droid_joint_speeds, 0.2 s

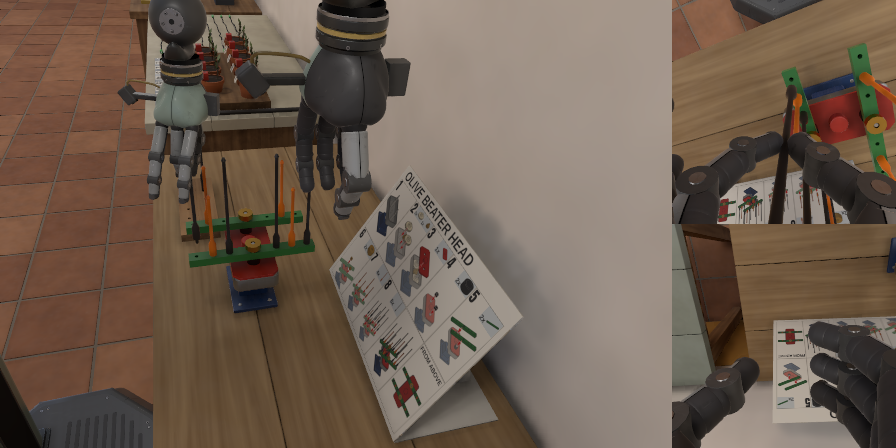R joints 134 52 -134 106 -77 23 46, 505 -358 477, -1 1 -100, 0 100 1, 34, tips 0 -26 145, 23 25 147, 0 26 147, -23 25 147. L joints 97 8 -107 115 -68 1 81, 367 -35 327, -4 -7 -100, 43 90 -8, 1, tips 0 11 145, 23 -78 145, 0 -8 146, -23 -78 145. Torso joints 930. Base. Camera 356 -762 746, 29 76 -59, 95 -30 8

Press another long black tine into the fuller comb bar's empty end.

[0.00, 0.01, 0.00, 0.00, 0.00, 0.00, -0.01, 0.73, 0.000, 0.000, 0.000, 0.000, 0.000, 0.000, 0.000, 0.000, 0.000, 0.000, 0.000, 0.000, -0.07, -0.05, -0.04, -0.08, 0.03, -0.06, 0.00, 1.00, 0.000, 0.000, 0.000, 0.000, 0.000, 0.000, 0.000, 0.000, 0.000, 0.000, 0.000, 0.000, 0.000, 0.000, 0.000, 0.00]
